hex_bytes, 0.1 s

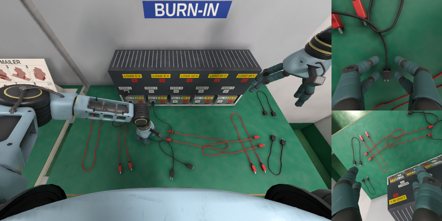R 349 301 269, 0 100 0, -91 0 42, 112, tips 19 -66 131, 19 66 131, -19 66 131, -19 -66 131. L -96 628 249, 0 100 -1, -50 -1 -86, 29, tips 19 22 131, 19 -23 131, -19 -22 131, -19 23 131. Base. Head 0 57. Camera 650, 0 84 55, 100 0 0

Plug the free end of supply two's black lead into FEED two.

800800800800800800000800800800800800800800800800800800800802801808800800800BD4800800800800800800800800800800800800800800800800800
